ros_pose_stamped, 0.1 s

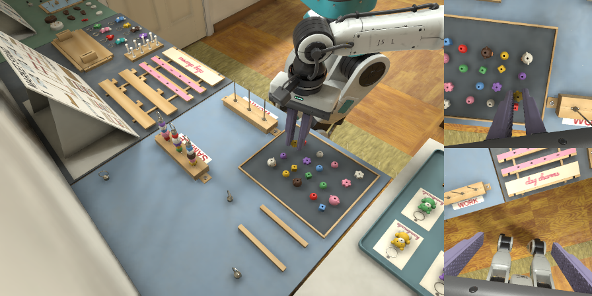R 366 69 262, 0 0 -100, 0 -100 0, 128. L 389 456 38, 0 0 -100, 63 -78 0, 16. Base. Camera 650 843 565, -13 -63 -77, -95 30 -8
right_pose: {position: {x: 0.3665, y: 0.0686, z: 0.2617}, orientation: {x: 1.000, y: 0.000, z: 0.001, w: 0.000}}
right_gripper: {position: 0.1280}
left_pose: {position: {x: 0.3885, y: 0.4558, z: 0.0379}, orientation: {x: -0.943, y: -0.333, z: -0.002, w: 0.002}}
left_gripper: {position: 0.0163}
base: {forward: 0.0000, left: 0.0000, turn_left: 0.000}

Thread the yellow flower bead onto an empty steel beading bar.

right_pose: {position: {x: 0.3665, y: 0.0685, z: 0.2617}, orientation: {x: 1.000, y: 0.000, z: 0.001, w: 0.000}}
left_pose: {position: {x: 0.3982, y: 0.4277, z: 0.0738}, orientation: {x: -0.930, y: -0.368, z: 0.001, w: 0.001}}
left_gripper: {position: 0.0105}
